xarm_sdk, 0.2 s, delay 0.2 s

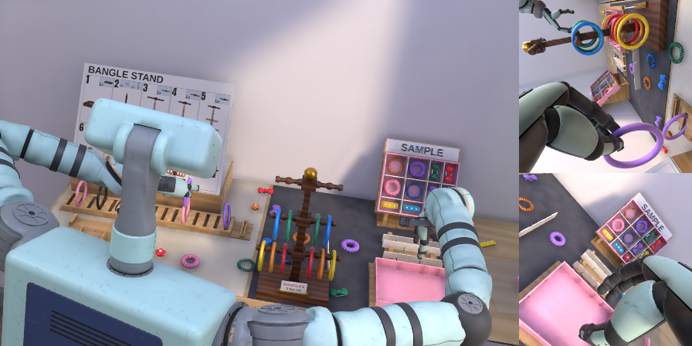R 654 -358 934, 0 0 -100, 96 28 0, 38, tips 12 14 104, 18 65 106, 3 65 105. L 576 188 927, 80 9 -59, -20 97 -12, 4, tips 12 -31 105, 18 -46 106, 4 -48 105. Base. Camera -542 -430 1801, 79 31 -53, 41 -91 9
right.set_servo_cartesian([653.7, -358.5, 934.4, -180.0, 0.1, 106.3])
right.set_gripper_position(403)
right.move_thumb(12.2, 14.0, 104.4)
right.move_index(18.1, 64.8, 105.7)
right.move_middle(3.3, 64.8, 105.1)
left.set_servo_cartesian([575.8, 187.9, 927.1, -168.3, 52.7, -158.8])
left.set_gripper_position(41)
left.move_thumb(12.1, -30.8, 104.9)
left.move_index(17.6, -46.3, 106.4)
left.move_middle(3.6, -48.1, 105.4)
base.move(0.0, 0.0, 0.0)

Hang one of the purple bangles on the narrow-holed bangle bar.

right.set_servo_cartesian([653.6, -358.6, 934.0, -180.0, 0.1, 106.3])
right.set_gripper_position(404)
right.move_thumb(12.3, 13.7, 104.4)
right.move_index(18.0, 64.9, 105.7)
right.move_middle(3.4, 64.9, 105.1)
left.set_servo_cartesian([553.3, 105.2, 980.1, -162.7, 58.8, -153.8])
left.set_gripper_position(0)
left.move_thumb(13.3, -39.0, 102.4)
left.move_index(17.0, -39.7, 104.2)
left.move_middle(3.7, -45.9, 104.5)
base.move(-0.1, -0.2, 0.0)
